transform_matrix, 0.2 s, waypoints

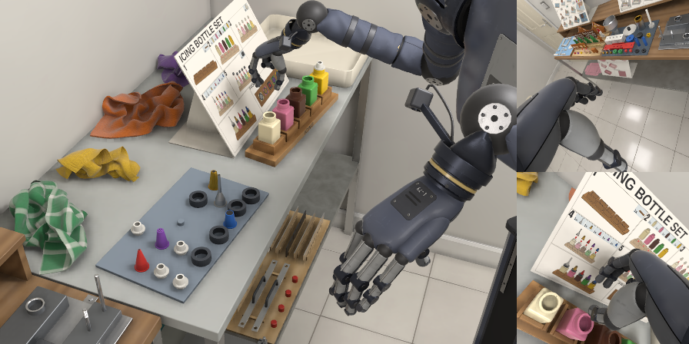R 216 -658 174, -1 0 -100, 59 -81 0, 34, tips 15 22 124, 24 71 126, 7 71 126, -10 40 66, -22 39 60. L 498 202 437, 0 0 -100, -100 0 0, 96, tips 15 12 123, 21 -106 124, 4 -106 125, -13 -107 122, -28 -104 102. Camera 856 610 997, -34 -71 -62, -90 44 0
right matrix: 0.806 0.592 -0.005 0.216 0.592 -0.806 -0.004 -0.658 -0.006 0.000 -1.000 0.174; gripper: 0.034; thumb: 0.015 0.022 0.124; index: 0.024 0.071 0.126; middle: 0.007 0.071 0.126; ring: -0.010 0.040 0.066; little: -0.022 0.039 0.060
left matrix: 0.000 -1.000 0.000 0.498 -1.000 0.000 0.000 0.202 0.000 0.000 -1.000 0.437; gripper: 0.096; thumb: 0.015 0.012 0.123; index: 0.021 -0.106 0.124; middle: 0.004 -0.106 0.125; ring: -0.013 -0.107 0.122; little: -0.028 -0.104 0.102

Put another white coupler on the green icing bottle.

right matrix: 0.801 0.598 -0.005 0.264 0.598 -0.801 -0.002 -0.634 -0.005 -0.001 -1.000 0.167; index: 0.023 0.072 0.126; ring: -0.010 0.041 0.065; little: -0.021 0.039 0.060
left matrix: 0.002 -1.000 0.000 0.498 -1.000 -0.002 0.000 0.201 0.000 0.000 -1.000 0.437
